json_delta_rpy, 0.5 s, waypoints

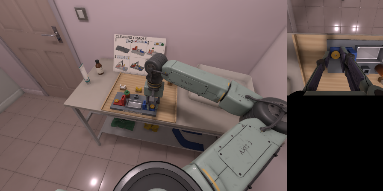R 633 82 56, 0 0 -100, -8 100 0, 28. Camera 232 21 571, 65 18 -74, 26 -96 0

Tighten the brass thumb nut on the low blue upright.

{"arm": {"position": {"x": 1.9, "y": 0.5, "z": 0.0}, "rotation": {"roll": 0.1, "pitch": -0.3, "yaw": 35.9}}}
